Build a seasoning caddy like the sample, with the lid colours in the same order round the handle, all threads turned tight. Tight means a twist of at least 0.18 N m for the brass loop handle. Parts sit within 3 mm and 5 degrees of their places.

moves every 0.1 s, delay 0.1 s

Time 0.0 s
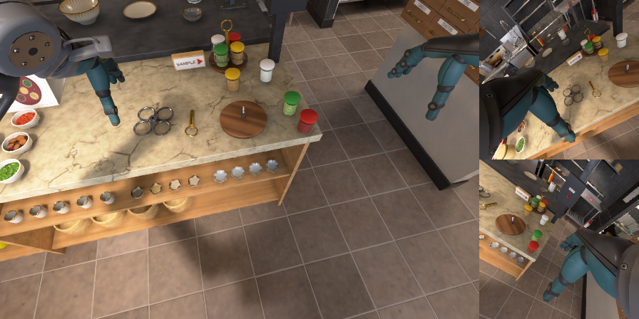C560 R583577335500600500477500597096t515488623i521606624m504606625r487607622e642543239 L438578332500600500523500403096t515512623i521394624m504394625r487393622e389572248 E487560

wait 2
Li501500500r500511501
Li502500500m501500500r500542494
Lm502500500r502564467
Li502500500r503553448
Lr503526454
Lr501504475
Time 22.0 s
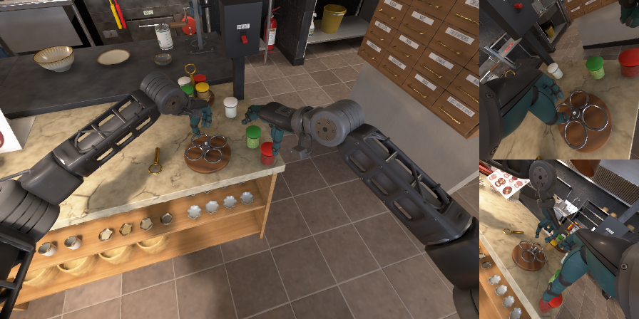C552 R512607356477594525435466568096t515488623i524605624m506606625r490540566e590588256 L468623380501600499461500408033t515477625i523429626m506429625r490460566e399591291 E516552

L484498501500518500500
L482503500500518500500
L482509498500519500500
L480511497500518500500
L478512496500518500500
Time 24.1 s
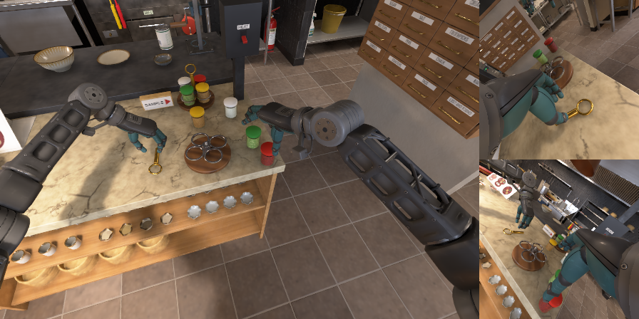C552 R512607356477594525435466568096t515488623i524605624m506606625r490540566e590588256 L426639372500600500401500486033t515478625i523429626m506429625r490460566e388594284 E516552

L498518499
L499524499
L500524499
L500520500
L499514501e501501501
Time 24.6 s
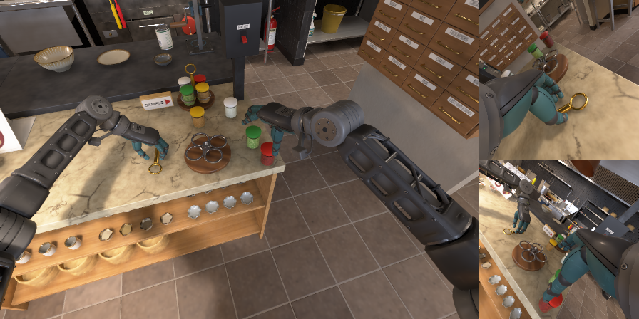C552 R512607356477594525435466568096t515488623i524605624m506606625r490540566e590588256 L426649371500600500401500486033t515478625i523429626m506429625r490460566e389597284 E516552

L500509500
L499504500
hold
hold
hold
Lt500493500i500506500m500504501
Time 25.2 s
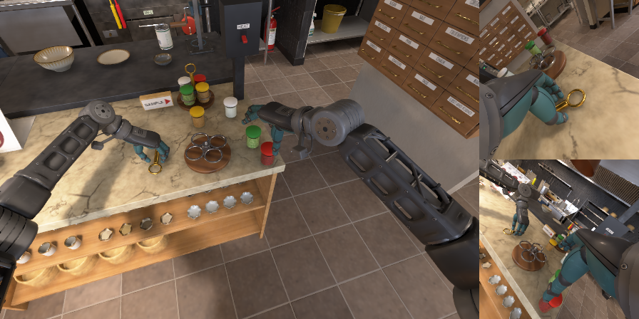C552 R512607356477594525435466568096t515488623i524605624m506606625r490540566e590588256 L425652372500600500401500486033t515478625i523429626m506429625r490460566e389597284 E516552

hold
Li500506500m500505500
Lt500495500i500506500m500506500
Lt500495500i500506500m500506500
Li500506500m500505500
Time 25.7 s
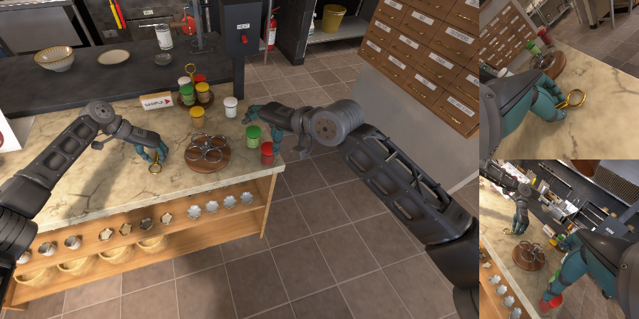C552 R512607356477594525435466568096t515488623i524605624m506606625r490540566e590588256 L425652372500600500401500486018t515470625i524437626m506436626r490460566e389597284 E516552

Lt500495500m500506500
Lt500497500i500500499m500506500
Li500503499m500501499
Lt501492497i499505498m500502497r500500499
Lt501486495i499508498m500505496r500500497
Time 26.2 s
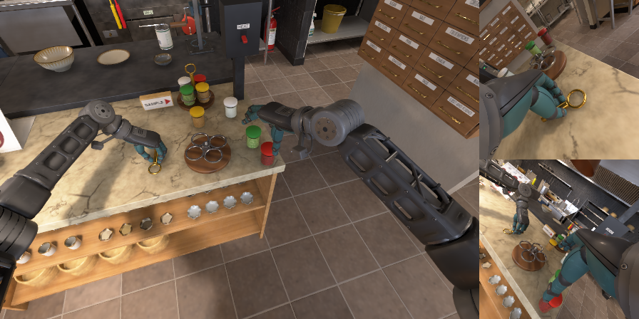C552 R512607356477594525435466568096t515488623i524605624m506606625r490540566e590588256 L425652372500600500401500486012t515468625i524440625m506440626r490460566e389597284 E516552

Lt502484494i499508498m500507497
L501498500r500500497
L501494500r500500497
L500491500498497497500i498509497
L500490502495493493500r500500497
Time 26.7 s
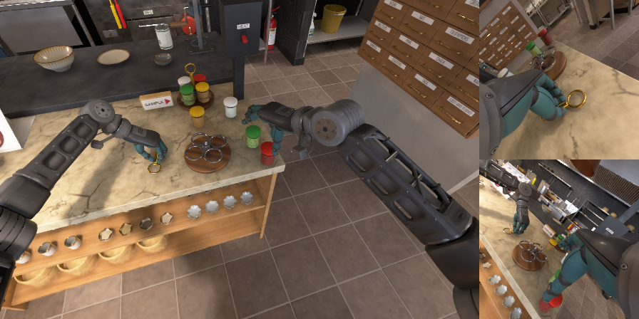C552 R512607356477594525435466568096t515488623i524605624m506606625r490540566e590588256 L426650371501600500401501485010t515465624i524441626m507440625r490460561e389597284 E516552

L502490502493491490500
L506490503492490488500t502487496r500499497
L509491503492489487500
L512490503492488487500
L513489503492488487500r500499498
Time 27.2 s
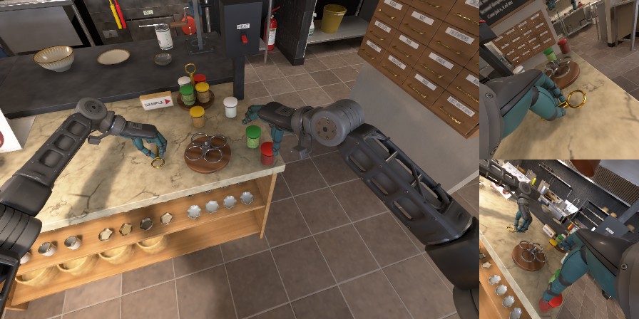C552 R512607356477594525435466568096t515488623i524605624m506606625r490540566e590588256 L429645372522597489407517467010t515466624i524441626m507440625r490459558e390598284 E516552

L514489504491488487500
L515489504491489487500
L516487504492489487500r499499499
L516486504492488487500
L515487504492488487500
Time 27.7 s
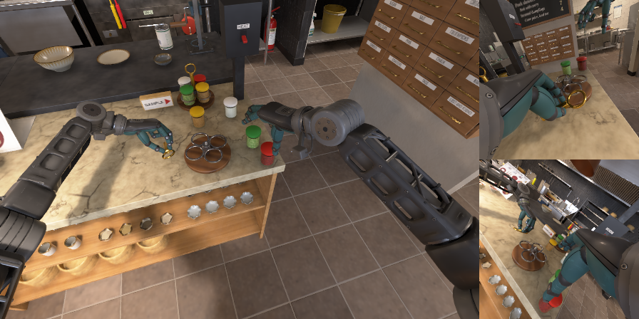C552 R512607356477594525435466568096t515488623i524605624m506606625r490540566e590588256 L438639374547586481422530445010t515466624i524441626m507441625r490458556e391601284 E516552

L515486504492489487500
L516486503492489487500
L515486503492488487500
L514487503492488487500e492506491
L513487503492489487500
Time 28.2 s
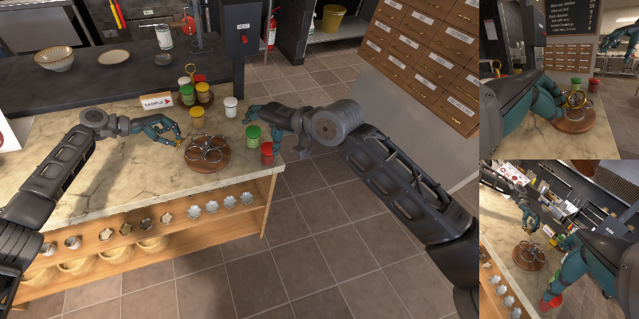C552 R512607356477594525435466568096t515488623i524605624m506606625r490540566e590588256 L447631376569570482444536425010t515466624i524441626m507441625r489457555e389605280 E516552

L513488503491489487500
L513489502491488487500
L512490501492488487500
L512490501492488487500
L512491502492489487500
